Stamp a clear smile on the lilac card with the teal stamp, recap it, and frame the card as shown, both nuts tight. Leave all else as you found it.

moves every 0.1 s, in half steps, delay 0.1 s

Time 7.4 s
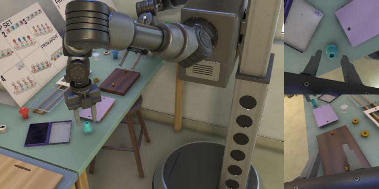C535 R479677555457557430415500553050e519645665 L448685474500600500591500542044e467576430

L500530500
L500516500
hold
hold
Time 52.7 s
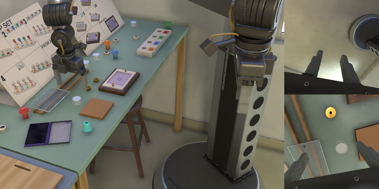C535 R426680522501600500592499460107e434572569 L550610395500600500518500598040e605515384

R404510455
R415514461
R437514471
R461510481500502503500
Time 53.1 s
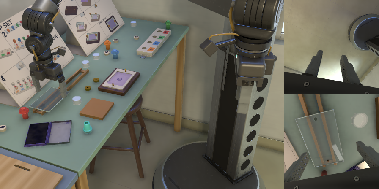C535 R407681514501600500592499460107e438576554 L550610395500600500518500598040e605515384

R481504491
hold
hold
hold
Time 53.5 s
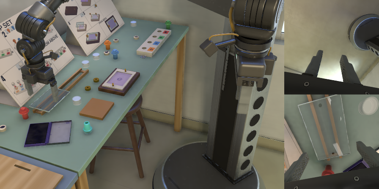C535 R402682511500600500591500459107e441579546 L550610395500600500518500598040e605515384

hold
R497518500
R497534500
R499544499
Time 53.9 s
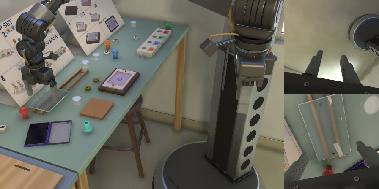C535 R402684511500600500591500459107e442580546 L550610395500600500518500598040e605515384

R499538499
R499524499
hold
hold
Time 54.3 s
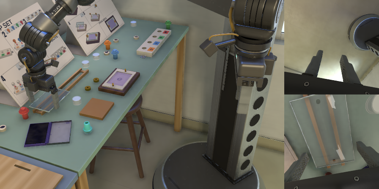C535 R401691511500600500591500459107e447588541 L550610395500600500518500598040e605515384

R501500501
hold
hold
hold
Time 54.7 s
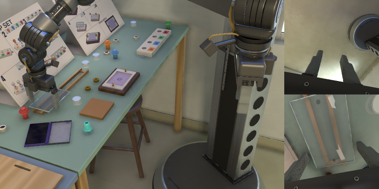C535 R401691511500600500591500459107e447588541 L550610395500600500518500598040e605515384

R500500500500500500460
R500500500500500500460
R500500500500500500460
R500500500500500500460
R500500500500500500490
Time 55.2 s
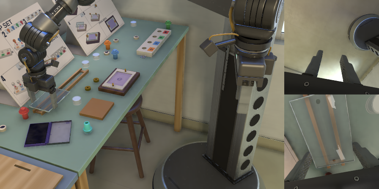C535 R401691511500600500591500459091e447588541 L550610395500600500518500598040e605515384

R500500500500500500490
R501490501500500500490
R501474501
R512456508
R535440520
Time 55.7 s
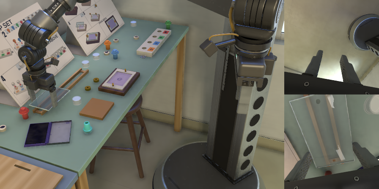C535 R402688511500600500591500459091e445586542 L550610395500600500518500598040e605515384

R562444532
R589462543499498499500
R604486551e475486599
R611498553
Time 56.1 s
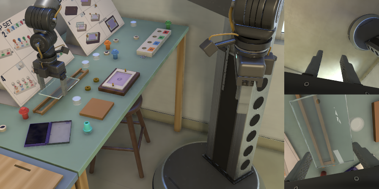C535 R414679517499600500591501460091e436574560 L550610395500600500518500598040e605515384

R610502551
R611502553
R608500552501498499500
R610500554
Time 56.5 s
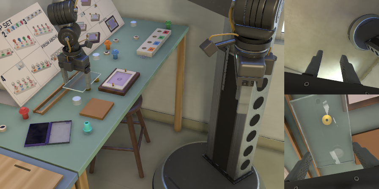C535 R435679527499600499592500460091e434575576 L550610395500600500518500598040e605515384

R610502554
R610502554
R603502549e505518520
R594504543e505518506
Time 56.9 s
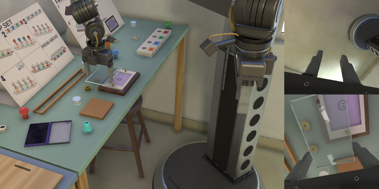C535 R456679537499600500592500460091e434577584 L550610395500600500518500598040e605515384

R571510533
R543520520
R517522509501498499500
R503512503
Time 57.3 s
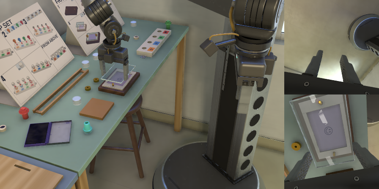C535 R468682543500600500592500460091e436581585 L551610395500600500518500598040e605515384

hold
hold
hold
R501508499
R501516499
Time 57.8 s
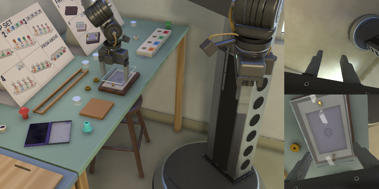C535 R468683543500600500592500461091e436583585 L550610395500600500518500598040e605515384

R501518499
R499512499
R496510498
R496510498
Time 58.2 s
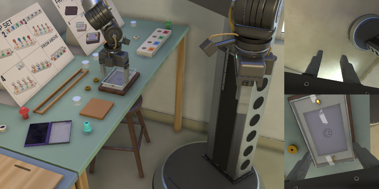C535 R468686543500600500592500461091e437585585 L550610395500600500518500598040e605515384

R501508501
R508506503
R504504502
R496502498
